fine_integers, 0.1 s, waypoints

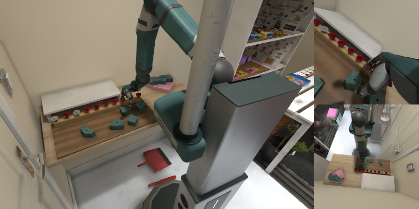R 489 213 99, -3 15 -99, 98 21 0, 46, tips 15 4 124, 15 88 125, 6 43 74. Base. Camera -331 417 734, 70 -36 -61, -41 -91 6
48940,21302,9863,-18972,-23498,-1453,4628,1482,443,12392,1482,8833,12522,644,4308,7396,0,0,0

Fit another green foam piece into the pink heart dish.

48310,22481,8956,-18660,-23672,-1503,4636,1458,510,12378,1485,8853,12522,645,4309,7407,0,1,0
